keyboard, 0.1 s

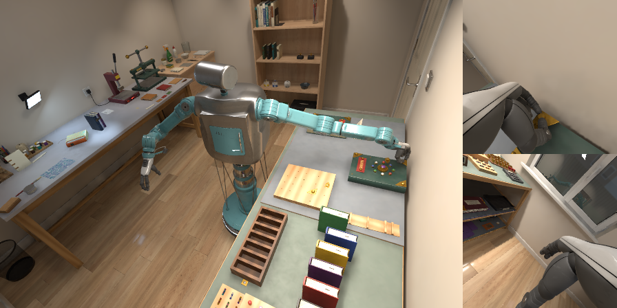R -577 886 921, 0 100 0, -37 0 -93, 96, tips 15 -12 123, 21 106 124, 4 106 125. L 758 953 926, 21 93 -31, -83 0 -55, 4, tips 18 -32 106, 18 -59 107, 7 -44 67. Base. Camera 1014, -10 63 77, 99 15 0

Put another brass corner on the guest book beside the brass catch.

L> f2 w1 x3
